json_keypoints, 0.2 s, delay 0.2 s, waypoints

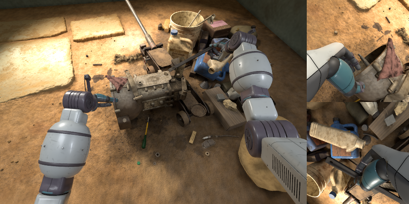R 1085 -495 372, 93 28 -22, -15 -24 -96, 0, tips 21 51 151, 30 70 153, 3 71 154. L 851 131 270, 32 -71 -63, -39 -70 60, 41, tips 22 -28 153, 30 -88 154, 6 -91 154. Camera 339 -12 929, 58 -9 -81, -16 -99 0
{"right": {"points": [972.5, -528.2, 398.0, 1086.3, -492.3, 381.2, 1083.2, -497.2, 362.1], "thumb": [20.6, 51.2, 151.5], "index": [29.6, 70.4, 152.7], "middle": [3.1, 70.6, 154.2]}, "left": {"points": [811.9, 216.3, 344.9, 838.9, 109.8, 287.9, 862.6, 152.4, 251.8], "thumb": [21.7, -28.3, 152.7], "index": [29.6, -87.7, 154.5], "middle": [6.0, -90.8, 153.9]}}

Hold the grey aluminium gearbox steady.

{"right": {"points": [970.2, -521.1, 400.4, 1085.0, -489.5, 382.7, 1082.8, -498.0, 364.7], "thumb": [29.2, 77.7, 139.4], "index": [29.2, 60.6, 148.7], "middle": [7.1, 51.7, 143.3]}, "left": {"points": [815.9, 205.3, 336.8, 845.0, 102.0, 277.2, 865.1, 138.4, 246.5], "thumb": [21.7, -30.6, 152.8], "index": [29.6, -80.5, 154.7], "middle": [6.0, -84.2, 154.2]}}
